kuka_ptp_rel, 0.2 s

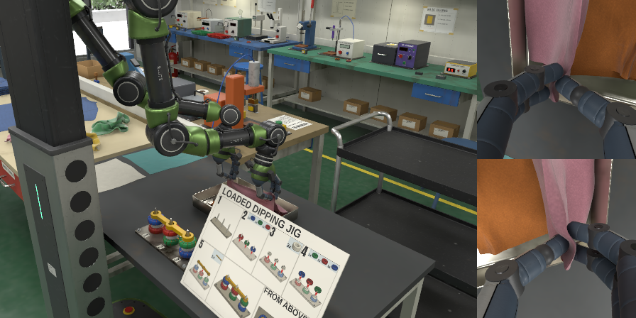R joints 22 -2 90 -6 -108 -17, 430 -360 93, 33 -3 -94, 94 -10 33, 0, tips 0 3 143, 12 17 146, -12 17 146. L joints -47 25 56 13 -97 41, 450 -165 104, 33 -3 -94, -94 9 -33, 0, tips 0 8 145, 12 -3 148, -12 -13 145. Torso joints 790. Base. Camera -626 -1132 814, 69 60 -41, 66 -75 2

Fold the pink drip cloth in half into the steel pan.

R: PTP_REL {A1 0.01, A2 -0.28, A3 -0.09, A4 0.00, A5 0.36, A6 0.03}
L: PTP_REL {A1 -0.01, A2 -0.20, A3 -0.20, A4 0.34, A5 0.26, A6 -0.22}
L: GRIP(0.2)
